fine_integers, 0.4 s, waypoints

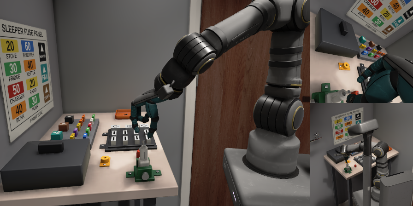R 411 151 996, 5 -4 -100, 88 -47 6, 16, tips 13 19 104, 13 59 106, 5 36 62. Base. Camera 314 629 1188, 14 -96 -24, -99 -15 2
41098,15083,99645,26502,15835,339,1593,1284,1909,10443,1266,5939,10586,504,3587,6200,0,0,0

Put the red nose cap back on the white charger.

41094,15074,99627,26499,15834,333,5275,1280,-357,10566,1566,8266,10617,327,5745,9904,-5,-5,-1
